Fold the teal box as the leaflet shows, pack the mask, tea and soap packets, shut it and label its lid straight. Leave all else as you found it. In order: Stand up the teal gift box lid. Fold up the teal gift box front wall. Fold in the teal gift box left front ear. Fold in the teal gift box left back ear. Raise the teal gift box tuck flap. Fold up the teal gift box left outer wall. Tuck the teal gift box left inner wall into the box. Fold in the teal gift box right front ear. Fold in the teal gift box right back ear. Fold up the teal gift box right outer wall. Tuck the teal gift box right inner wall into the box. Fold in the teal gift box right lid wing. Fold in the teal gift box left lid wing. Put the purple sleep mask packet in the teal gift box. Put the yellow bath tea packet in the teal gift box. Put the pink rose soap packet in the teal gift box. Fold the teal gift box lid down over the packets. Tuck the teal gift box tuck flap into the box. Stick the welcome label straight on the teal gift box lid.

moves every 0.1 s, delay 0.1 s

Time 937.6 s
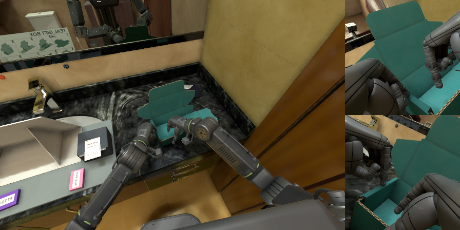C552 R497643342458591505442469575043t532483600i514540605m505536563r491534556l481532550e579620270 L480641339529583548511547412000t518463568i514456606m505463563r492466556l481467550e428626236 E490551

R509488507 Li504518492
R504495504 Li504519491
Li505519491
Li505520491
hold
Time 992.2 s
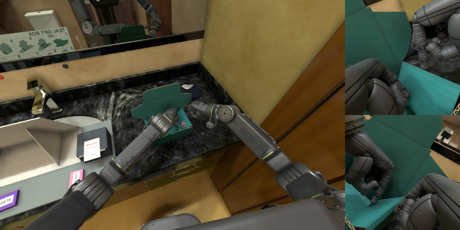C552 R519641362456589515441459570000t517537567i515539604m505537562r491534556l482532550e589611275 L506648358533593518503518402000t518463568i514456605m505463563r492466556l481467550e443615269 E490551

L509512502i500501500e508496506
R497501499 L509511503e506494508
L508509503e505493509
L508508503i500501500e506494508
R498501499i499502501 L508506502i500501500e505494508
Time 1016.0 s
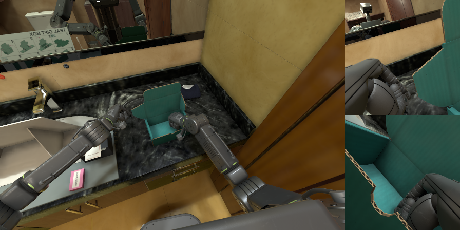C552 R499658358479596516438474574000t518537567i515539604m505537562r491534556l482532550e560624271 L451630355539581544526536410000t518463568i515460604m505463563r492466556l481467550e397603253 E490551

L520503487
L519502480500499501500
L522501477501497503500
Ri499504501 L525500478502495505500
L521499485501495505500
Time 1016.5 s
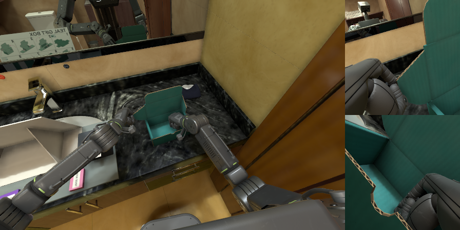C552 R499658358479597516438474574000t518537567i515539604m505537562r491534556l482532550e560624271 L459631349538582544527535411000t517463568i514458605m505463563r492466556l481467550e401608252 E490551

L514499493501497503500
Ri499504501 Li500502499
L502500500i500503499
hold
Ri499504501 Li500501500
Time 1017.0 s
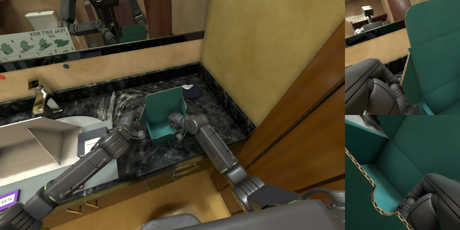C552 R498658358479597516438474574000t518537567i515539604m505537562r491534556l482532550e560624271 L464631346532582547529538412000t518463568i514460605m505463563r492466556l481467550e405611250 E490551

hold
L508499501501498503500
L520495502503494507500e522510512
L531491506505490511500i500502499
L535488512506489513500
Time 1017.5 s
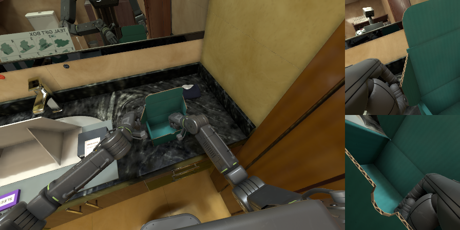C552 R499658358479597516438474574000t518537567i515539604m505537562r491534556l482532550e560624271 L466631346529583548530540413000t518463568i514459605m505463563r492466556l481467550e407613251 E490551

L532488518507489513500
L526490521507491512500i500502499
L519492523506493510500
Ri499505501 L513495524504495508500
L508497524503496507500
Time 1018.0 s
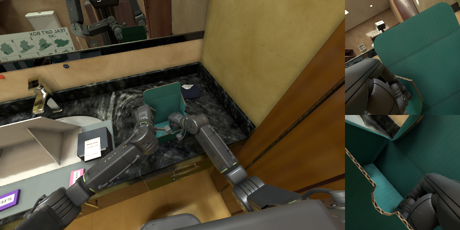C552 R498658358479597516438474574000t518537567i515539604m505537562r491534556l482532550e560624271 L477626353507581558534553422000t518463568i515463603m505463563r492466556l481467550e424617261 E490551

L506498524503496506500
L504498520503497505500i500499501e513494515
L503499513e507495510
Li500498501
Ri499505501 Li499496501
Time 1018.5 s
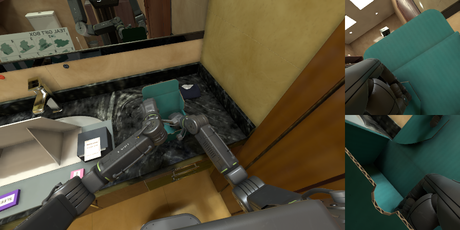C552 R498658358479597516438474574000t518537567i515539604m505537562r491534556l482532550e560624271 L479625361497579562533559427000t518463568i515464603m505463563r492466556l481467550e431615268 E490551

L500501501
Li499497501
Ri499506501 Li499496501
hold
Li499495502
hold
Ri499506501 Li499494502
Ri499506501 Li499494502
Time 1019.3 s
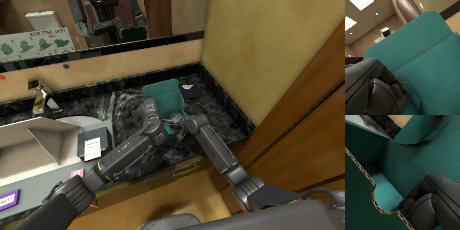C552 R498658358479596516438474574000t518537567i515540604m505537562r491534556l482532550e560624271 L479625361497578562533559427000t518463568i515461604m505463563r492466556l481467550e431615268 E490551

Li499494502
Ri499507501
hold
Ri499508501
L500501500
Ri498509502 L502501491498501499500
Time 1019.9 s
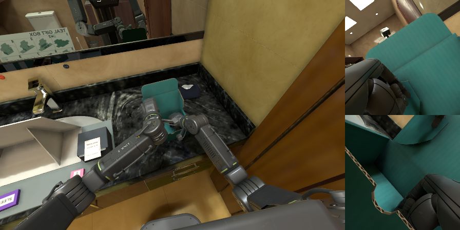C552 R498658358479597516438474574000t518537567i515540604m505537562r491534556l482532550e560624271 L479625361497578562533559427000t518463568i514458605m505463563r492466556l481467550e431615268 E490551

L505501480497502499500i499498501
Ri498510502 L507502470497503498500e498513478
Ri498510502 L508503464497504498500i500499500e499517471
Ri498511502 L507507457498506499500i500501500e502522457
Ri498511502 L505509453499506500500e504524448
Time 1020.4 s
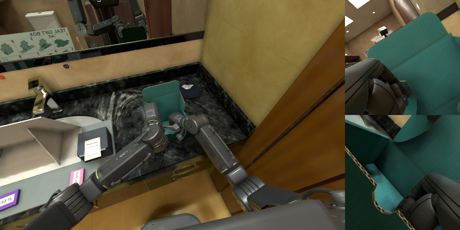C552 R498658357479597516438474574000t518537567i514540605m505537562r491534556l482532550e560624271 L481625352500580560532557424000t518463568i514456606m505463563r492466556l481467550e430618262 E490551

Ri498512502 L503508464499505500500i500503499e505518457
Ri498512502
Ri498512502 L500502495i500502499
Ri498512502
Ri498512502 Li500501500
